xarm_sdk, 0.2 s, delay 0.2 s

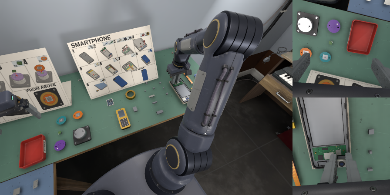R 415 -445 51, 0 1 -100, 14 99 1, 14. L 420 239 213, 0 0 -100, 0 100 0, 110. Base. Camera 35 -37 638, 50 -29 -82, -50 -87 0
right.set_servo_cartesian([415.3, -445.2, 51.2, 179.4, -0.3, 172.1])
right.set_gripper_position(111)
left.set_servo_cartesian([420.4, 238.8, 212.5, 179.9, -0.1, 180.0])
left.set_gripper_position(850)
base.move(0.0, 0.0, 0.0)

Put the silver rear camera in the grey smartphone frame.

right.set_servo_cartesian([415.6, -445.6, 46.1, 179.6, -0.1, 172.1])
right.set_gripper_position(81)
left.set_servo_cartesian([420.2, 239.1, 212.5, 179.9, -0.1, 180.0])
